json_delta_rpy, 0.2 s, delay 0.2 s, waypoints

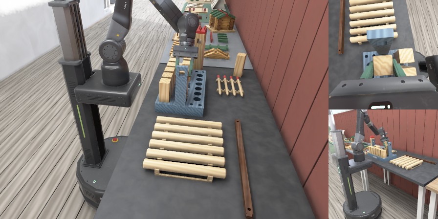R 428 -113 1002, -1 -47 -88, -100 2 0, 50. Base. Camera 487 -1086 1454, -12 82 -56, 99 15 1

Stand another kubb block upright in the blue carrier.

{"arm": {"position": {"x": -0.3, "y": -0.1, "z": -7.4}, "rotation": {"roll": 0.0, "pitch": 0.0, "yaw": 0.1}, "grip": 0.36}, "base": {"forward": 0.2, "left": 0.1, "turn_left": 0.0}}
